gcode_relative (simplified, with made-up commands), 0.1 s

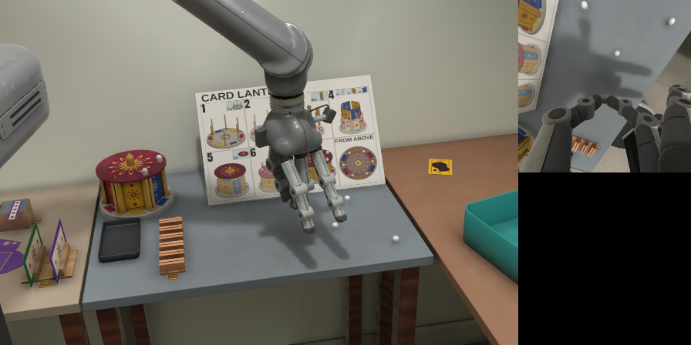R 533 -341 94, 2 0 -100, -82 -57 -1, 6, tips 0 -16 176, 30 113 167, 0 13 178, -30 103 172. Camera -506 -407 688, 88 11 -46, 9 -99 -6

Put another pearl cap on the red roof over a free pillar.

G91 G1 X5.6 Y27.3 Z6.6 A0.0 B0.0 C0.9 S0.0
M100 (ring) 0.0 1.4 -0.9
